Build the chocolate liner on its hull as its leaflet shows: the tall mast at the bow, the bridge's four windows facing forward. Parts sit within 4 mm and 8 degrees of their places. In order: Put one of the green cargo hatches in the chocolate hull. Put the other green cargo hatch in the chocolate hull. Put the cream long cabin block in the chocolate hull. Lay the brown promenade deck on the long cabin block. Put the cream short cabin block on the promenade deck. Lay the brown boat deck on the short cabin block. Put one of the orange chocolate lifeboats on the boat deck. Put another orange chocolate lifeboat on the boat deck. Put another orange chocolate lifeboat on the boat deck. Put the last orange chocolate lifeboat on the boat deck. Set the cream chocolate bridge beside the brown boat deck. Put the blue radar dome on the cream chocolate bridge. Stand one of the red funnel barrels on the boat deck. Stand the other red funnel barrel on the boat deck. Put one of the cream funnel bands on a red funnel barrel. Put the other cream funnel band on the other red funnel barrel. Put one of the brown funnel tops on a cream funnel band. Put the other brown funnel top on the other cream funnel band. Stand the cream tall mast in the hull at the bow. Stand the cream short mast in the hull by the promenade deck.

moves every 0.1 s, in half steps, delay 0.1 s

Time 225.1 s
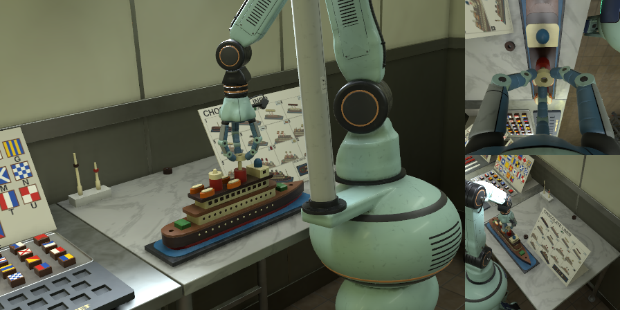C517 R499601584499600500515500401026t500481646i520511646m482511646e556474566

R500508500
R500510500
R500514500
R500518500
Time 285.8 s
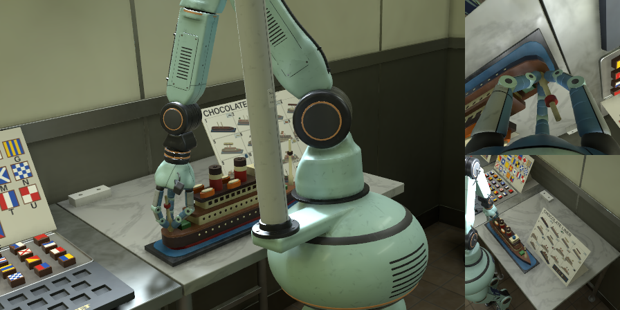C517 R457629548482598496407484534008t500489646i510506646m488507646e500485548

R500504500
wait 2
Rt499508496i490495495m512493493
Rt500503499i496498499m504497498
Rt500499500i501501500m499500500
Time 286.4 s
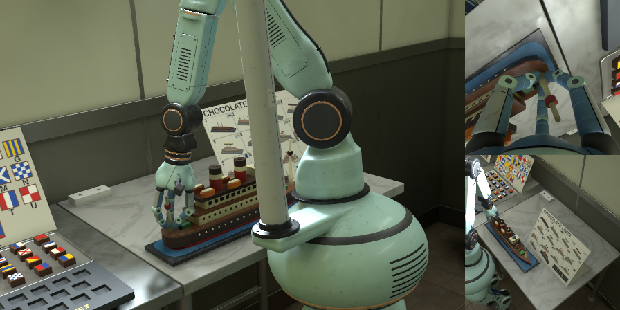C517 R457629548481598496407484534009t500489646i510506646m487507646e499486548

Rt500497500i503502500m497501500
Rt500495500i504502500m496502500
Rt500489500i509505500m492505500
Rm494504500
Ri506503500m497502500
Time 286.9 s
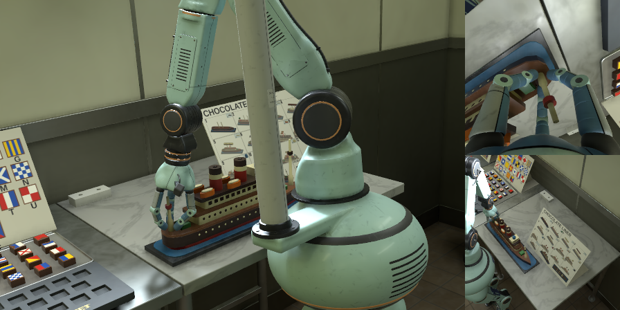C517 R457629548481598496407484534026t500479646i517510646m480511646e499486548

Rt500498500
hold
hold
R500498500
